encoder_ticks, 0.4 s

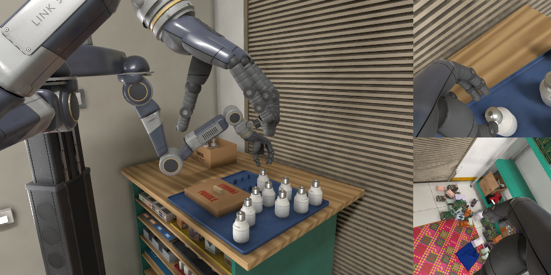R joints 67 94 -48 94 80 -98 23, 482 -344 435, 0 0 -100, 100 0 0, 96, tips 15 -12 123, 21 106 124, 4 106 125, -13 107 122, -28 104 102. L joints 27 23 -11 98 -5 -84 30, 526 363 128, 12 -12 -99, -72 -69 0, 38, tips 15 -21 124, 24 -73 125, 6 -73 125, -10 -40 66, -21 -39 60. Torso joints 670. Base. Camera 539 -701 510, -22 94 -25, 98 21 -4
2815,3115,1503,3115,2961,930,2310,96,15,-12,123,21,106,124,4,106,125,-13,107,122,-28,104,102,2356,2314,1927,3168,1988,1088,2390,38,15,-21,124,24,-73,125,6,-73,125,-10,-40,66,-21,-39,60,670,0,0,2048

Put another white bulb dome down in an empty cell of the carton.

2815,3115,1503,3115,2961,930,2310,96,15,-12,123,21,106,124,4,106,125,-13,107,122,-28,104,102,2357,2295,1928,3156,1987,1120,2390,38,15,-20,124,24,-73,125,6,-74,125,-10,-40,65,-21,-39,60,670,0,0,2048
